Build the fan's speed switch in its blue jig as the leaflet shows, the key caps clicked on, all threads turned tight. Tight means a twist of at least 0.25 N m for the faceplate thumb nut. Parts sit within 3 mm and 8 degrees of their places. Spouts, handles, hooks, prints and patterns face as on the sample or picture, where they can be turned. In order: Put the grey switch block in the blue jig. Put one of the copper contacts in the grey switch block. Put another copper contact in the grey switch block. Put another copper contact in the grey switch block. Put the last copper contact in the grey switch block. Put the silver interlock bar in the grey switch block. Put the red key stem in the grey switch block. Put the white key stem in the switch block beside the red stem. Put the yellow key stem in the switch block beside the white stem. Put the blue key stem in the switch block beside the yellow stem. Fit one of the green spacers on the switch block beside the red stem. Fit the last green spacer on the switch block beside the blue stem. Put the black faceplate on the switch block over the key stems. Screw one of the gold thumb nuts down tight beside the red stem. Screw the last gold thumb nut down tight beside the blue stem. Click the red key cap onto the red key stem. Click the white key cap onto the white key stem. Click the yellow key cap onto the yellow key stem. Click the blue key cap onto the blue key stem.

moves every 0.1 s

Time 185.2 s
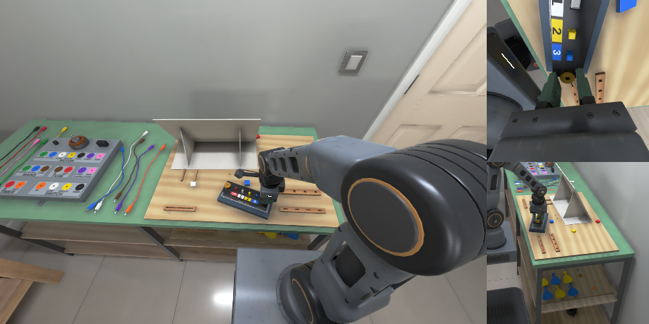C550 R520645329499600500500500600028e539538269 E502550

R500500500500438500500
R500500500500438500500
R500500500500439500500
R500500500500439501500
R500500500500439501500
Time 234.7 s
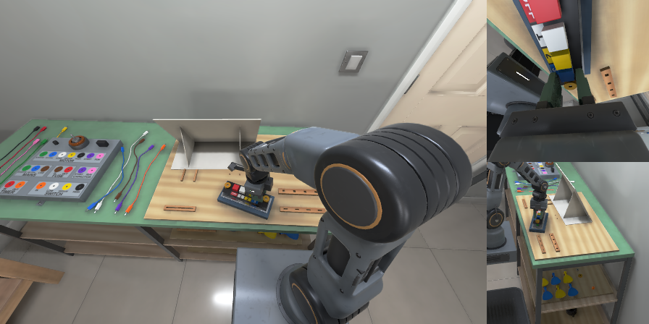C550 R514645331512599495539500592027e534540276 E502550

R500476500
R500469500
R500463500
R500462501
R500470501
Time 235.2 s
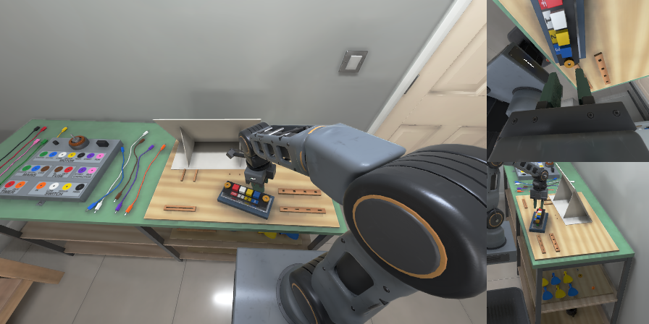C550 R513627331511599495539500592027e538538267 E502550

R500481500
R500491500
hold
hold
hold
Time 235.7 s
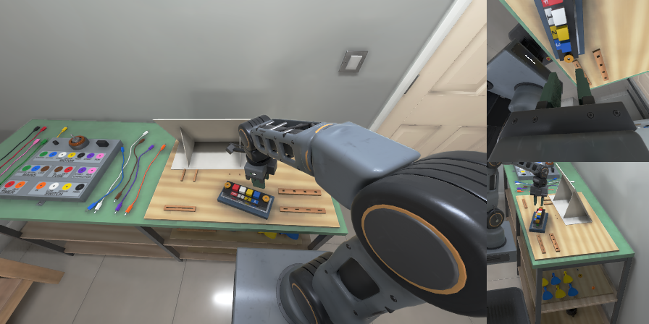C550 R513624331512599495539500592027e539538264 E502550

hold
hold
hold
hold
hold
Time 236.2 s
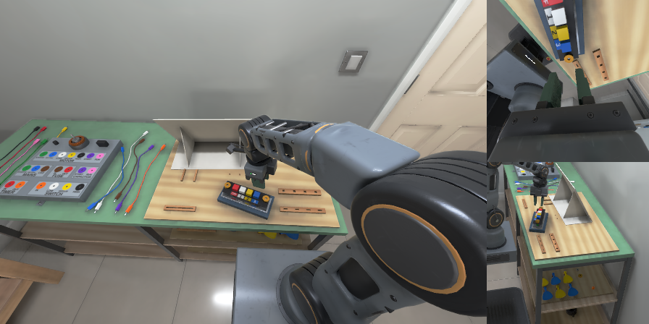C550 R513624331512599495539500592027e539538264 E502550

done
